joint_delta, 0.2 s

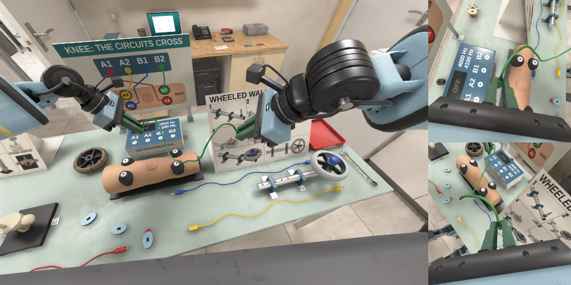R joints 128 50 -91 130 -95 61 9, 444 -98 281, 34 45 -82, 93 -31 21, 12. L joints 110 50 -85 88 -72 68 -47, 579 215 191, 9 -51 -85, -99 -16 -1, 12. Torso joints 415. Base. Head -5 50. Camera 186 -6 558, 64 -5 -77, -8 -100 0

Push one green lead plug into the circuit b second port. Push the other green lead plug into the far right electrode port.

R456418502481395465636488 L480468543369566521390488 B500500500
